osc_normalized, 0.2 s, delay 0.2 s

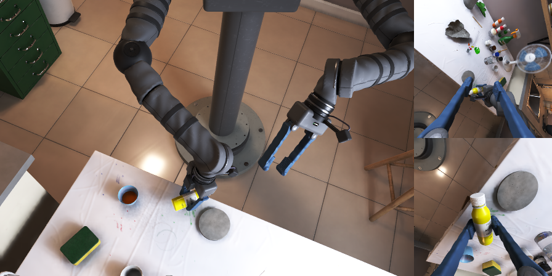R 653 -220 799, 10 -24 -97, 93 37 1, 36. L 667 -16 1070, 51 -50 -70, 3 -80 59, 51. Camera 1005 -249 1837, -48 8 -88, 6 100 6

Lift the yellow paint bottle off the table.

[0.021, 0.014, 0.048, 0.198, -0.153, -0.098, 0.58, 0.000, -0.106, -0.049, 0.036, 0.085, -0.033, 0.17]
